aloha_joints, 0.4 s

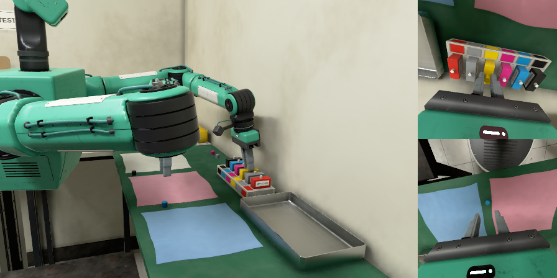R joints 100 36 -90 130 100 -89 80, 399 -99 111, 0 0 -100, -23 97 0, 34. L joints 98 18 -99 85 87 -81 80, 663 29 74, 19 2 -98, -22 97 -2, 15. Torso joints 503. Base. Camera 409 -997 428, 12 96 -25, 99 -11 2
[1.705, 0.313, -1.720, 1.484, 1.521, -1.419, 1.404, 0.13, 1.751, 0.629, -1.577, 2.265, 1.743, -1.554, 1.404, 0.31, 0.503, 0.000, 0.000, 0.000]

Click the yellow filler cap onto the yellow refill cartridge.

[1.705, 0.311, -1.716, 1.481, 1.526, -1.424, 1.401, 0.08, 1.752, 0.629, -1.576, 2.265, 1.744, -1.555, 1.404, 0.31, 0.503, 0.000, 0.000, 0.000]
